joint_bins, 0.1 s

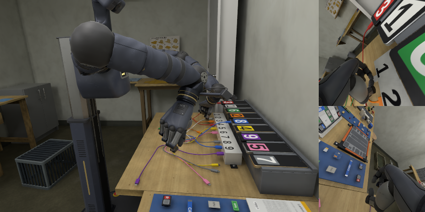R joints 107 64 -124 112 -96 108 -28, 384 -413 148, -18 6 -98, -36 -93 0, 6, tips 17 32 106, 18 62 108, 6 44 74, -10 40 66, -21 39 59. L joints 84 13 -119 65 -89 99 -32, 525 181 21, -24 -3 -97, 17 -99 -1, 0, tips 15 -40 108, 19 -52 109, 6 -45 62, -10 -44 55, -22 -42 50. Torso joints 709. Base. Camera 412 -941 432, -13 95 -28, 99 12 -5

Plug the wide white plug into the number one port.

128 128 128 127 128 128 128 18 128 128 128 128 128 128 128 128 128 128 128 128 128 128 128 127 126 128 122 128 128 124 1 128 128 128 128 128 128 128 128 128 128 128 128 128 128 128 128 128 128 128
